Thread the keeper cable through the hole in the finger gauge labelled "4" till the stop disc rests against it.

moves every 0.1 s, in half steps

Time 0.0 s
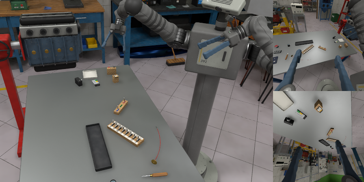C534 R465657603484571432599510488124e495579573 L579615515415553500504507600124e684633473

R500500500500500500496 L500500500500500500497
R510496505503500498500 L496508493502498499500
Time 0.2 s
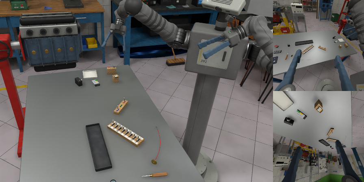C534 R465657603485571432599510488124e495579573 L579615515415553500504507600124e684633473

R525490513507500496488 L489520483503494498495
R549480526515498493500 L483530473505490497500
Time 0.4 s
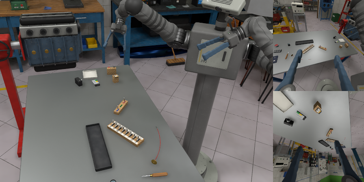C534 R467656604485573433599509488112e496579572 L578616513415553499502506600119e684633473

R577468542524496490485 L480536468505488497494
R601460553531496486500 L476544461507484496500
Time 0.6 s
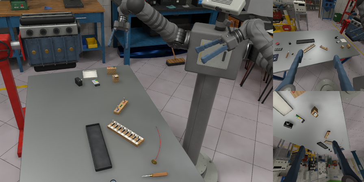C534 R474653608488578439599507490102e498577571 L577619511416554497499504600113e684635473

R614454559536496482490 L471556450509480495495
R620450558537496480500e547472466 L466566441510476494500
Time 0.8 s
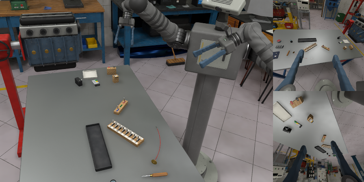C534 R483649613492585447600504491092e501575568 L574624506417556494493501600108e684636473

R622444554536496478489 L464572438512476493495
R624440548534498475500 L463572436512474493500
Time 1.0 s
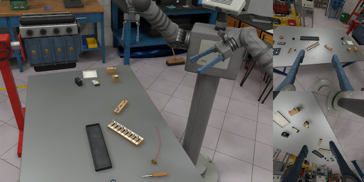C534 R494645617497590456600499492081e505572565 L571630501419558490486498599103e684639473

R625436543533500473488 L463572436511474491495
R624432534530502469500e551482461 L461572437511474491500
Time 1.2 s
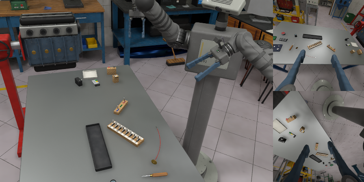C534 R504639621504593465599492491069e509571562 L568636496422560486479495598098e682641473

R625426524528502469488e556480461 L463572436509474492495
R624422515525504468500e560482460 L463572436510474494500
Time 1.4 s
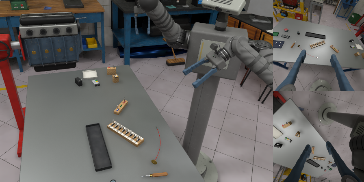C534 R514633623511595472598485489058e514569559 L564642490424563482471492596093e681643473

R624420506524504466486e561486458 L463572436510474494494
R622418495520506464500e563490457 L463572436512474493500
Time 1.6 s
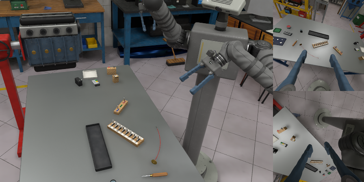C534 R525627623519596478596477486044e519568555 L561649485427565479464490593087e678646474

R621416487519508462490e567492456 L464572438512474493495
R618416474516510462500e570496454 L462572439512476493500
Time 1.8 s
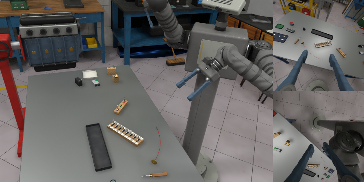C534 R535620622528594483593469482034e525567551 L558655480430568476457487590082e676648474

R613416463515510463497e576500451 L462572439510476494495e470510504
R609418449513510464500e580506451 L463572436509474492500e471500502
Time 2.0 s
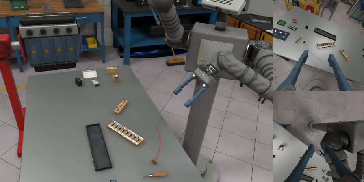C534 R544613618537592486589461478032e531567547 L555661474433570474451485586077e673649474

R604420436508510464500e583512449 L463572436509474492495e471486499
R597426421505508466500e574526445 L463572436510474494500e466488502
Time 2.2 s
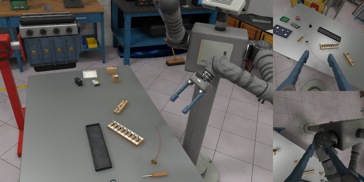C534 R553606613545588488585453474032e538567543 L552667469437572471444484582072e671649475

R589434408503508467500e528554438 L463572436512474493495e462492503
R578448393499506472500e455598434 L464572438512474493500e457498506
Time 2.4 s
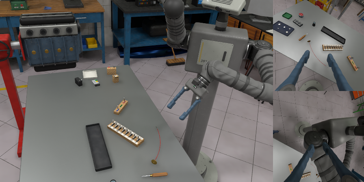C534 R560601605552584488580447472032e543571537 L549673464441575469438483577067e668648475

R563462381496504474500e375640446 L463572436512476493495e454490505
R547482370491502482500e319672473 L461572437510476494500e450492507
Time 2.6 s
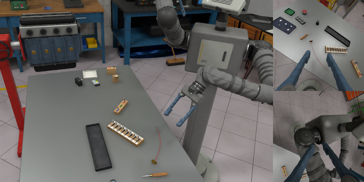C534 R566598595557581487576442472032e536581532 L545679458445577468432481571062e664648475

R530502362487498487500e296686513 L463570436510474494494e445494510
R513522358483496496500e298684554 L462570439510474494500e438500514
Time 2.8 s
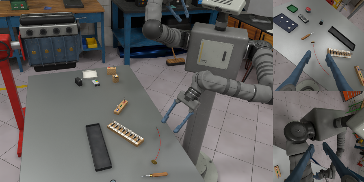C534 R569598584559579485575439475032e520596531 L542685453449579467427481566056e659647476

R498540360481492500500e315670588 L462570439509474492495e432502519
R485556366480490505500e337648617 L463572440509476492500e428504524
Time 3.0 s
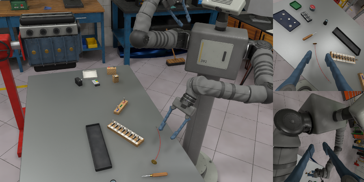C534 R569601572559579483576439480032e504610536 L539691448454582466422481559051e654647477

R476568374479488511500e360624636 L462572439512476493500
R469578381479486515500e392600633 L468566444510478494500
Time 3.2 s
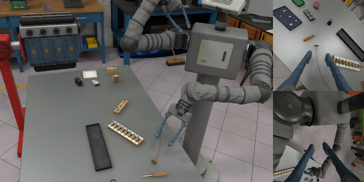C534 R567607562557580481579440486032e492622547 L536697442458584466418480553051e647647480

R463586387478484518500 L473554453509480495495
R458592394477484519500 L477544463505484497500
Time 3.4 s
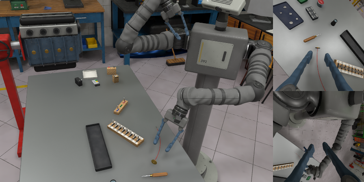C534 R564614552554582479583444494032e485629557 L534702438461585465414481548046e641648482

R454598399476484522500 L479538466505486497500
R453602405475484525500 L484528474503488498500
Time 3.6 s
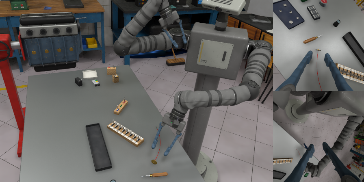C534 R560622544550583477586449502032e481635564 L532705436463586465413480544046e636649485

R452604410476484526500 L492516486
R450608416476484526500e478550575 L497506495
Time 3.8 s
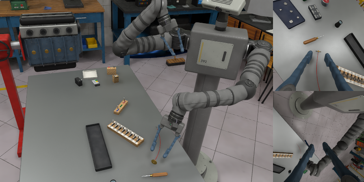C534 R556631536545585474589456509032e478639571 L531706435464587465411481542046e633649487

R450610418475484527500e483550572
R449614421475484527500
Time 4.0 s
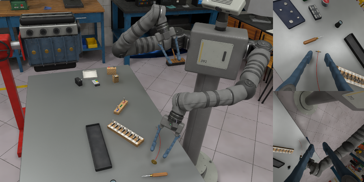C534 R552640530540586470591463517032e477644577 L531706435464587465411481542046e633649487

R448614424475486527500
R449616428475486527500
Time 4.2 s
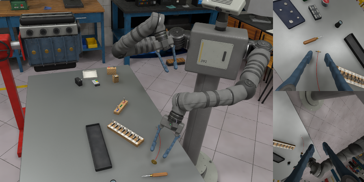C534 R548650523535587466593471523032e476648582 L531706435464587465411481542046e633649487

R449618433473488528500
R450620434473490528500
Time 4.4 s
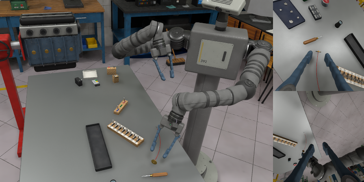C534 R544660518530587461594480528032e475651588 L531706435464587465411481542046e633649487

R454622437472490527500e504548571
R455622438471492525500
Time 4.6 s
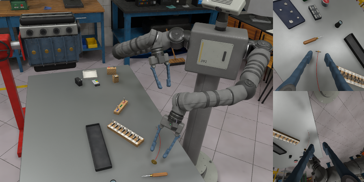C534 R540670512525586455594490532032e475655594 L531706435464587465411481542046e633649487

R457620442470494523500
R463604452473496521500
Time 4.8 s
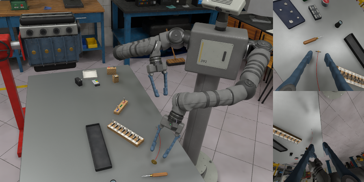C534 R537680507521583448594498535032e476659600 L531706435464587465411481542046e633649487

R472580463479496515500
R484550477486498511500
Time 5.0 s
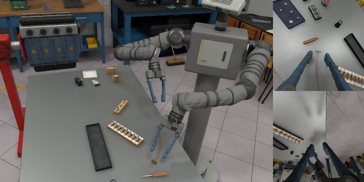C534 R535686504518581444593504536032e477662604 L531706435464587465411481542046e633649487

R491526489
hold
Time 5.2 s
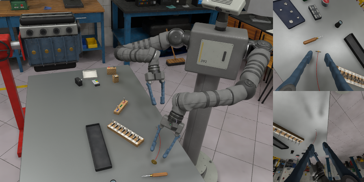C534 R534688503517580442593506536032e478663606 L531707435464587465411481542046e633649487

hold
hold
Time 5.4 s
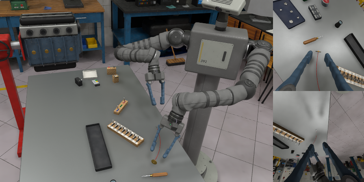C534 R534688503516580442593507536032e478663606 L531707435464587465411481542046e633649487

L497510495
L492520491500500500496
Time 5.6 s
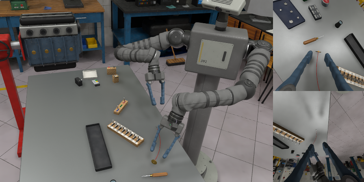C534 R534688503516580442593507536032e478663606 L531707434464587465411481542046e632649487

L486536485
L481544481
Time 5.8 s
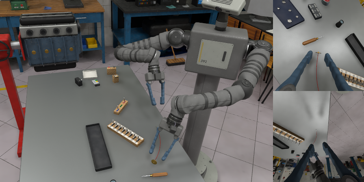C534 R534688503516580442593507536032e478663606 L530710433464587465411481542046e630650489

L481544481
L485538483
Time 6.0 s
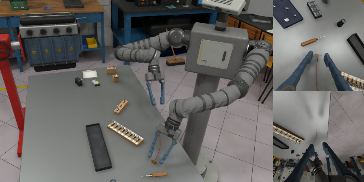C534 R534689503516580442593507536032e478663606 L528714431464587465411481542042e626651492

L487532487
L491526489
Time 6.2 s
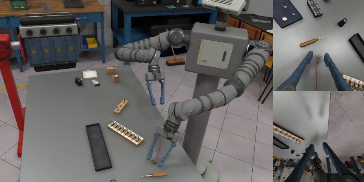C534 R534688503516580442593507536032e478663606 L527717430464587465411481542042e623652494

hold
L498508497
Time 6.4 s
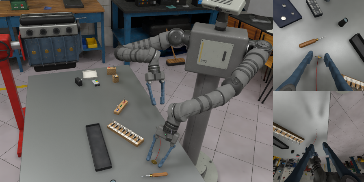C534 R534688504516580442593507536032e478663606 L527717430465587465411481542042e621652496

hold
L498506497500502500480
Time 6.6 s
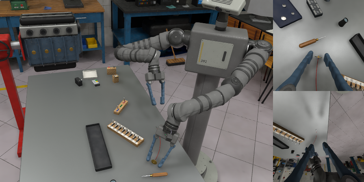C534 R534688504516580442593507536032e478663606 L527717430465587465411481542042e620652496

hold
hold
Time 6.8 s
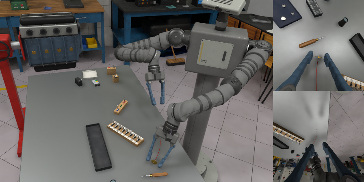C534 R534688504516580442593507536032e478663606 L527718430465587465411481542037e620651497

hold
hold
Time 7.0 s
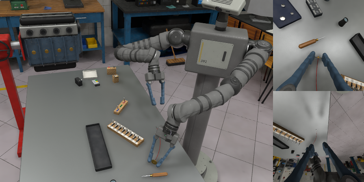C534 R534688503516580442593507536032e478663606 L526718429464587465412481543027e619652497

hold
L501500502500498500494
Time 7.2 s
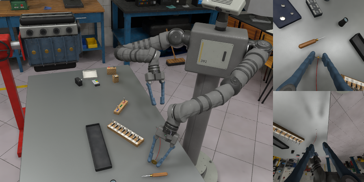C534 R534688503516580442593507536032e478663606 L526718429464587465412481543027e620652497

R499506498 L504488502498496501500
R499512498 L509472504498494501500
